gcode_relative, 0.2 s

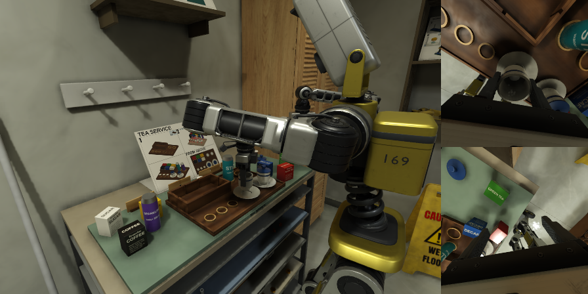R 289 -369 196, 0 -1 -100, -81 -58 0, 110. L 376 -2 99, -1 1 -100, 29 -96 -1, 57. Base. Camera -40 685 501, 58 -75 -31, -80 -60 -4

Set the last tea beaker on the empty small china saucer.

T2 G91 G1 X-0.4 Y-7.0 Z-2.8 A0.0 B0.0 C0.0 S51.2
